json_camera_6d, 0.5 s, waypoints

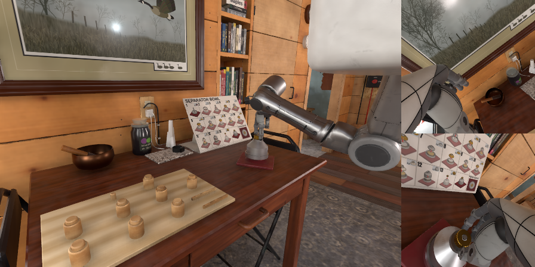R 258 9 865, 1 97 26, 16 -25 95, 24, tips 15 28 134, 27 74 136, 5 63 131, -11 47 60. L -288 -386 483, 0 97 25, 62 20 -76, 104, tips 9 10 133, 25 -112 135, 7 -113 135, -11 -113 131. Camera 351, 0 -97 -25
{"right": {"position": [0.258, 0.009, 0.865], "rotation": [-0.988, -0.033, 0.154, 0.157, -0.254, 0.954], "gripper": 0.024, "thumb": [0.015, 0.028, 0.134], "index": [0.027, 0.074, 0.136], "middle": [0.005, 0.063, 0.131], "ring": [-0.011, 0.047, 0.060]}, "left": {"position": [-0.288, -0.386, 0.483], "rotation": [0.786, -0.157, 0.598, 0.619, 0.196, -0.761], "gripper": 0.104, "thumb": [0.009, 0.010, 0.133], "index": [0.025, -0.112, 0.135], "middle": [0.007, -0.113, 0.135], "ring": [-0.011, -0.113, 0.131]}}

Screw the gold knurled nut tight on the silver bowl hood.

{"right": {"position": [0.250, 0.009, 0.864], "rotation": [-0.988, -0.037, 0.149, 0.154, -0.254, 0.955], "gripper": 0.042, "thumb": [0.015, 0.023, 0.135], "index": [0.026, 0.078, 0.136], "middle": [0.007, 0.084, 0.136], "ring": [-0.011, 0.045, 0.067]}, "left": {"position": [-0.290, -0.386, 0.483], "rotation": [0.785, -0.158, 0.599, 0.620, 0.195, -0.760], "gripper": 0.104, "thumb": [0.009, 0.010, 0.133], "index": [0.025, -0.112, 0.135], "middle": [0.007, -0.113, 0.135], "ring": [-0.011, -0.113, 0.131]}}
